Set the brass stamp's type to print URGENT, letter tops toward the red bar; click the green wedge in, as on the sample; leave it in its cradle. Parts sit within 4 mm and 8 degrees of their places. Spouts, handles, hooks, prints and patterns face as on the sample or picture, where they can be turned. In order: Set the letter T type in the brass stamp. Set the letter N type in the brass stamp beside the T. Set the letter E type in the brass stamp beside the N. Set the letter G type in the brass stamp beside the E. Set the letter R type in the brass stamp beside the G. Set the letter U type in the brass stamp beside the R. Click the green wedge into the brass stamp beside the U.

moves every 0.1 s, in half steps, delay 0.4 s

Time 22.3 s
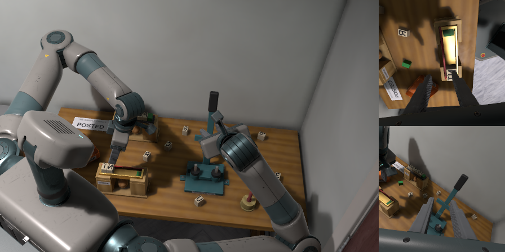C547 R534738467483563575594486532037e584759381 L451778485484598512501512401046e399709531

R610614523465540509500e504500478 L420472628518458463500
R610612523467540508500e505492485 L397484616513458473500
R612610522468540506500 L384498593508464485500
R612612522470540505500 L388508566505472493500
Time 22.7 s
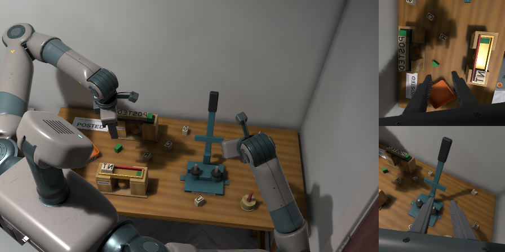C547 R551755471490575565598497518037e583766374 L447770504507597524523522405046e368708529

R610614523473540502500 L411512538502482499500
R610616526474540501500 L438510520
R607616526479536500500 L467504508
R603616527482532497500
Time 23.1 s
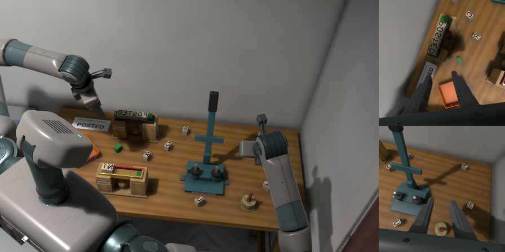C547 R571777475500587549600504492037e584765372 L427769522513594532547523415046e339715520

R587608527486526496500 L496500498
R570596526489520496500
R545572522
R524548516
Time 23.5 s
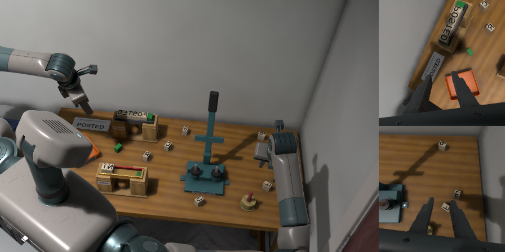C547 R587794479507592538597503474037e582769377 L421771524512594532549523416046e330717515

R511524509
hold
hold
hold
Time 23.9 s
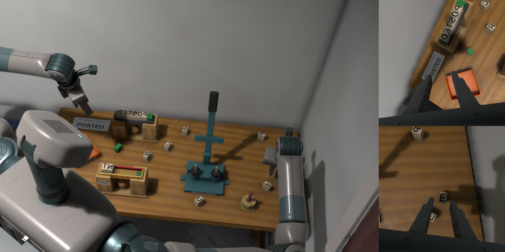C547 R597809483511594532594500466037e579771381 L421771524511594532549523416046e330717515

hold
hold
R499496498
R497494497
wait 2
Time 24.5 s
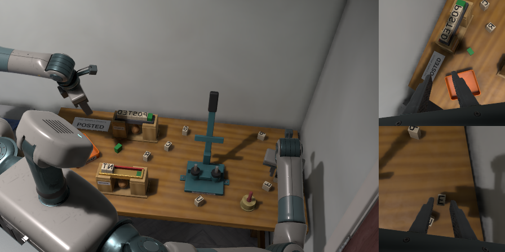C547 R597810484512594532594500466037e579772381 L421771524511594532549523416046e330717515

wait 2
R501514504500500500495
R504528510
R503538513500500500495
R505534512
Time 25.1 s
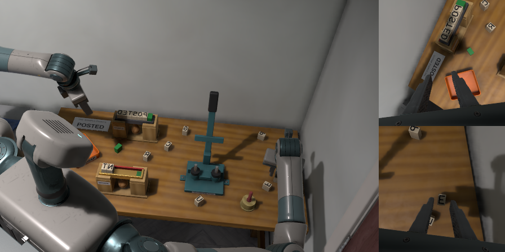C547 R597810483512594532594500466037e579772381 L421771524511594532549523416046e330717515

R502522506500500500495
hold
R500502500502500499495
hold
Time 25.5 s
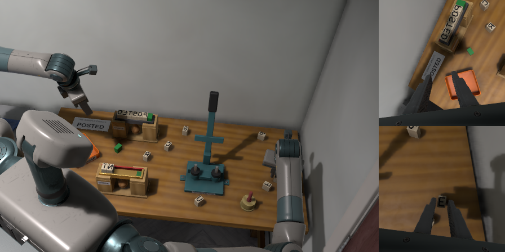C547 R598814485511594532594500466027e578774382 L421771524511594532549523416046e330717515

R499498498500500500495
hold
R499498498500500500495
R499492498500500500492
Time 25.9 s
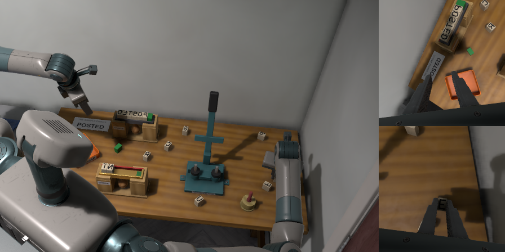C547 R598816486512594532594500466019e578774383 L421771524511594532549523416046e330717515

R500484500
R500462500
R497438505
R483428523499502498500
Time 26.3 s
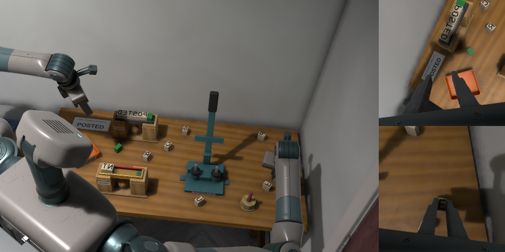C547 R598816486512594532594500466018e578774383 L421771524511594532549523416046e330717515

R461438553497502497500e485478574
R448474569
R454520563500500500500
R470548542503500503500
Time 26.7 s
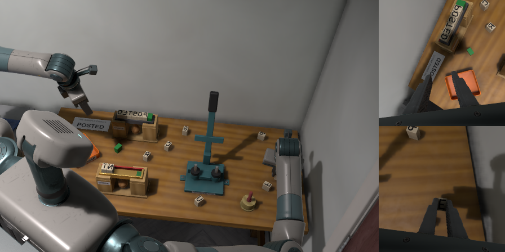C547 R597808487512594532594500466018e579770385 L421771524511594532549523416046e330717515

R486552517
R495542504
R499532498
R499524498
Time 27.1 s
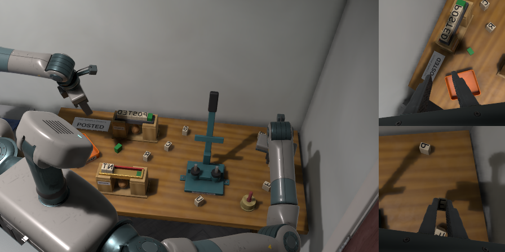C547 R590808498512594531594499465018e574771396 L421771524511594532549523416046e330718515

R499518498
R500512497
hold
R500500497
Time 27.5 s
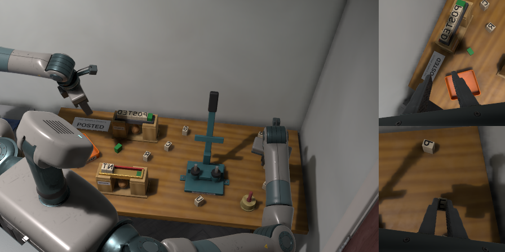C547 R589814499511594532594500465018e573774395 L421771524511594532549523416046e330718515

hold
hold
R500500497500500500528
hold
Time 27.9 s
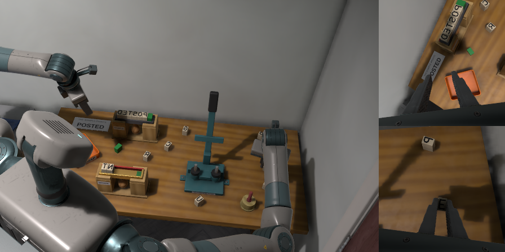C547 R589816499512594532594500465018e573774395 L421771524511594532549523416046e330718515

hold
hold
R499490498
R499478498
R497462500501510502500
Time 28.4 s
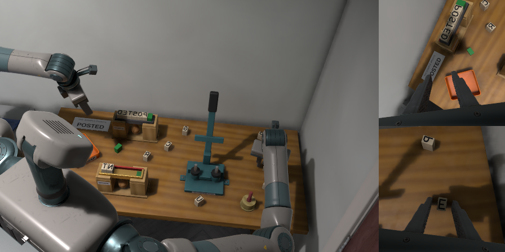C547 R589817499512594532594500465046e573775395 L421771524511594532549523416046e330718515

R496448498498528504500
R494444500497552508500
R494448500494576511500
R490456501494592511500e485464558
R487464501494600508500e495440558
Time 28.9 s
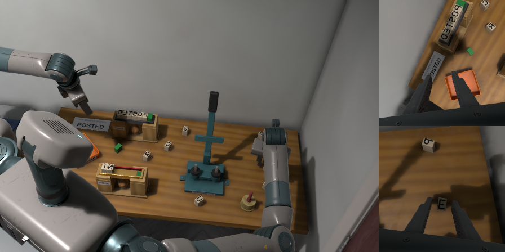C547 R589812499512594531592501460046e573773396 L421771524511594532549523416046e330718515

R484468500494604502500e502420554
R483476502496604498500e496420559
R481486503495604494500e487418564
R484502503496602490500e478424569
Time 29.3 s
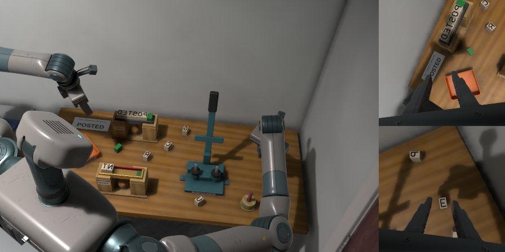C547 R588805499518596522569504427046e571767405 L421771524511594532549523416046e330718515

R492514499495594485500e467448566
R500524494497584484500e463468561
R508530491498564486500e468484546
R512530490499540490500e480496526
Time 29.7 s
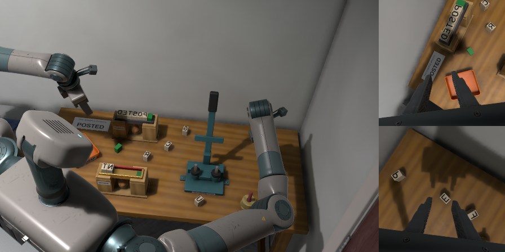C547 R585802500527596505516501401046e570753415 L421771524511594532549523416046e330717515

R511526491500518494500e489504512
hold
hold
hold
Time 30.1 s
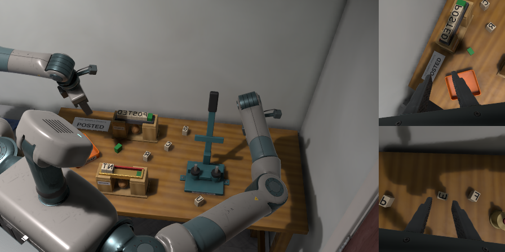C547 R585806500534593489470499405046e566749422 L421771524511594532549523416046e330717515

R500500497
hold
hold
hold
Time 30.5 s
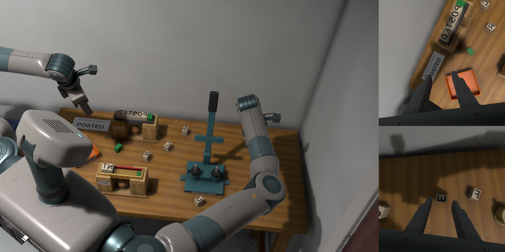C547 R586809499535593487466500406046e565750422 L421771524511594532549523416046e330717515

hold
R502500496
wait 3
R506512495500500500495
R512524495
R515534493500502500495
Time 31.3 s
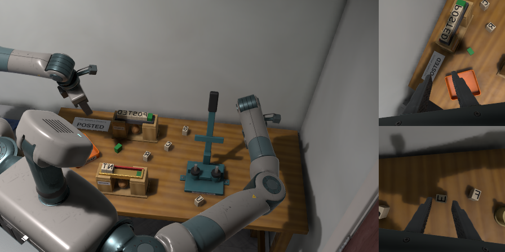C547 R586809499535593487466500406046e566750422 L421771524511594532549523416046e330717515

R513530494
R509520495500500500495
hold
R500502497502500499495
R500498497
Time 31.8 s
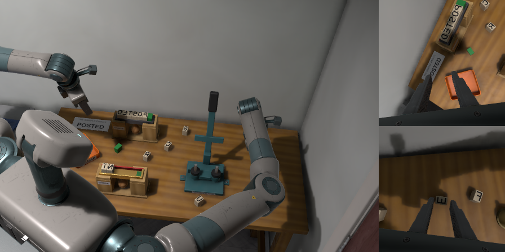C547 R588814498535593487465500406038e565752422 L421771524511594532549523416046e330717515

R500498497500500500495
hold
R500498497500500500495
R497492497500500500492
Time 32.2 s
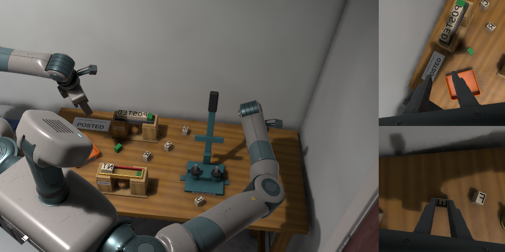C547 R589815498535593487465500406028e565753421 L421771524511594532549523416046e330717515

R497480497
R488460489501496502500
R473438478500490503500
R449422465500476506500e541452462
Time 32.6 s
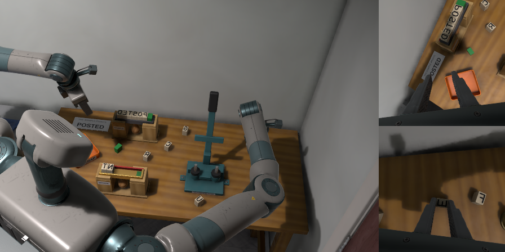C547 R589815498535593487465500406027e565753422 L421771524511594532549523416046e330717515

R422416453499458511500e556420446
R400422443498440515500e560408438
R388432438494426518500e551426437
R384446442492416518500
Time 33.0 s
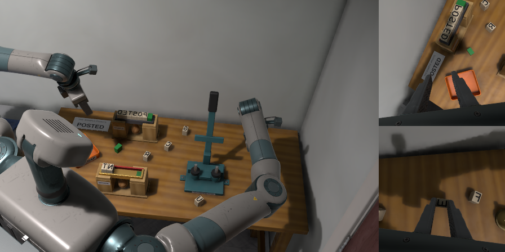C547 R585807496535593489471500404027e569749418 L421771524511594532549523416046e330717515

R384454449493412517500
R384460455492408515500
R385464459493406514500
R385468465494402511500
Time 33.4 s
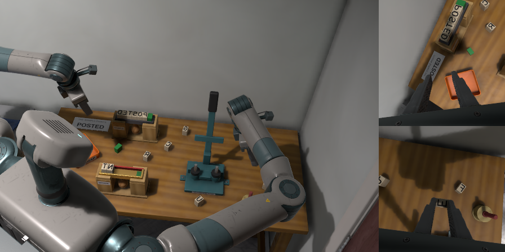C547 R568795487530595501509498400027e578736408 L421771524511594532549523416046e330718515

R386472467495400510500
R386474469497400508500
R387476471498400507500
R387478474500398506500
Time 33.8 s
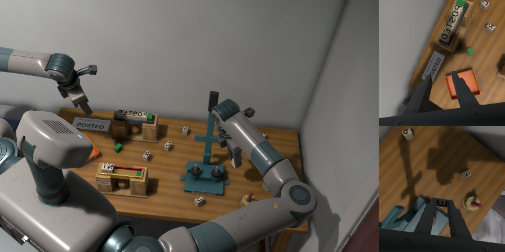C547 R551789481521597510553497415027e581734403 L421771524511594532549523416046e330718515

R386478475500398506500
R387480476500398506500
R385482478500400506500e485494529
R384484479502400506500
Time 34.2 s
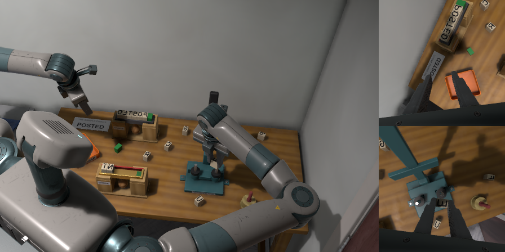C547 R532785477510598517591498458027e581733403 L421771524511594532549523416046e330718515

R382484480504402507500
R379486480505402509500
R378486484505404509500
R372486487508406509500
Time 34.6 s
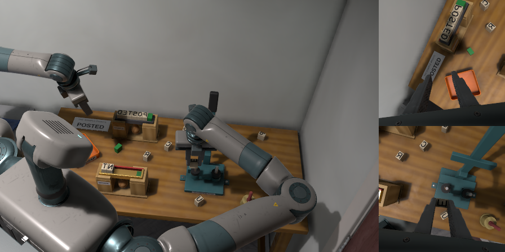C547 R511782473495598519597500523027e579731408 L421771524511594532549523416046e330717515

R369490489508408512500
R362492493509412513500
R356496498510416515500
R361502502510428515500
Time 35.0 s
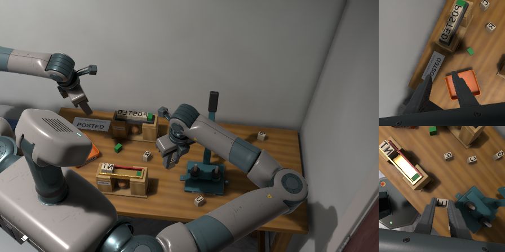C547 R493780471483597515575503567027e573733416 L421771524511594532549523416046e330717515

R373514507509442513500
R403522507506460510500
R437528507504476507500
R469524503
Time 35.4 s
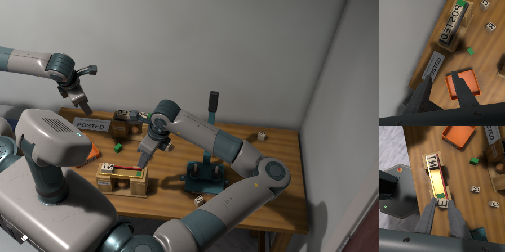C547 R470779470470595508532502595027e561737430 L421771524511594532549523416046e330717515

hold
R499506498
hold
hold
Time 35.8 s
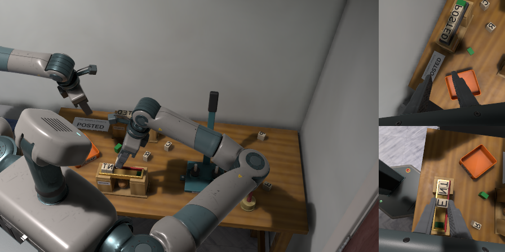C547 R454783472463593503510501600027e553743436 L421771524511594532549523416046e330717515

hold
R500490497
R500482497502500499500
R500480497502500487500
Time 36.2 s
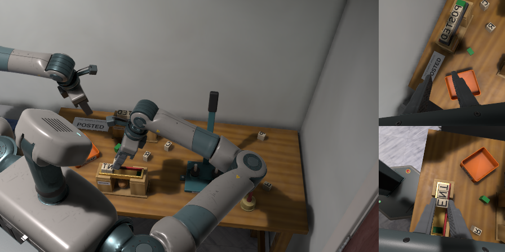C547 R453785472463593503509500600027e553744436 L421771524511594532549523416046e330717515

R502484499502500477500
R502494499501500470500
R502504499498500470500
R502510496496500477500
R502514496
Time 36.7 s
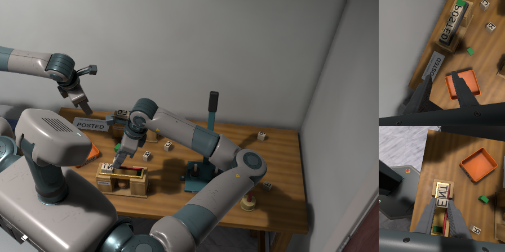C547 R453782472468595504509499600027e551739439 L421771524511594532549523416046e330717515

R502510496499500493500
hold
hold
hold
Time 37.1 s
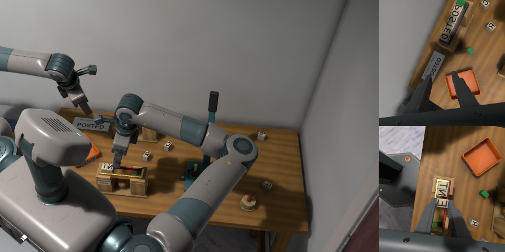C547 R453783472481598502509500600027e545733444 L421771524511594532549523416046e330717515

R499504498
R500510497
R499518496498502501500
R499522496
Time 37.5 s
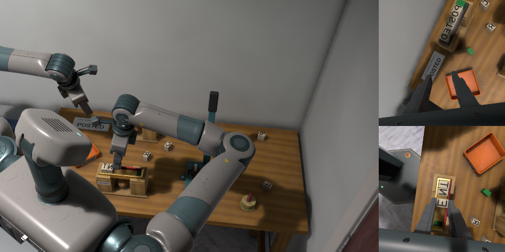C547 R454785472483599502509500600027e544733444 L421771524511594532549523416046e330717515

R497524497
R497524497
R497520497
R497518497
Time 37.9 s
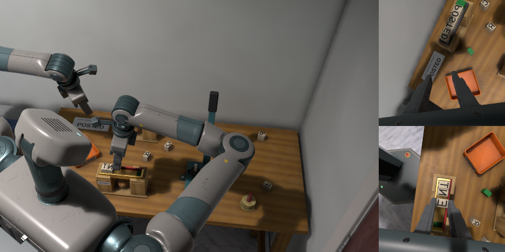C547 R453787472483598502509500600027e544735444 L421771524511594532549523416046e330717515

R497514497
R499512498
R500506497
hold
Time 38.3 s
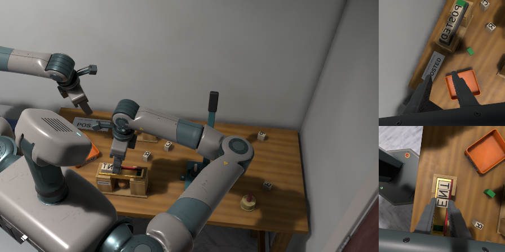C547 R453791472482598501510500600027e544738444 L421771524511594532549523416046e330717515

hold
R500500497500500500519
hold
R500500497
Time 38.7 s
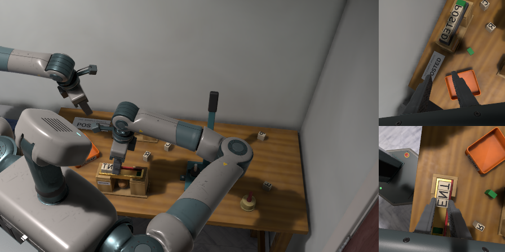C547 R453793472482598501510500600027e544739444 L421771524511594532549523416046e330717515

L500496497
R502492499
R503482500
R512466511503500500500
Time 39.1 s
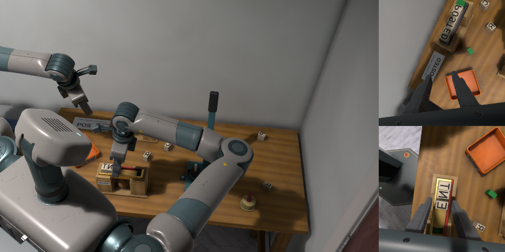C547 R453793472482598501510500600046e544739444 L421771524511594532549523416046e330717515

R526450530504500499500
R550446557510502496500
R573452587516506491500
R592468608521508487500
R601484622522510486500
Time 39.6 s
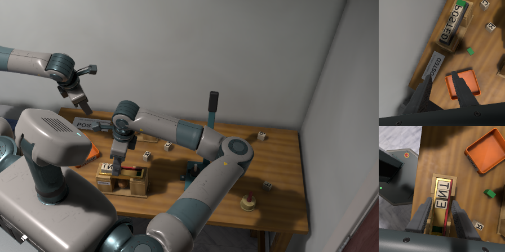C547 R454790473482598502510500600046e545736444 L421771524511594532549523416046e330717515

R605500624521510484500
R606512625517510483500
R606520622511510482500
R606530619501510483500
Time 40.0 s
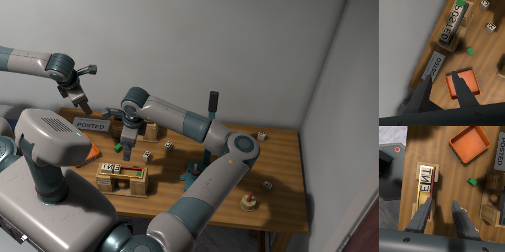C547 R468783491488599512513489599046e549730441 L421771524511594532549523416046e330717515

R604538614494510484500
R603548609487510485500
R594552599483510486500
R583554584481508490500
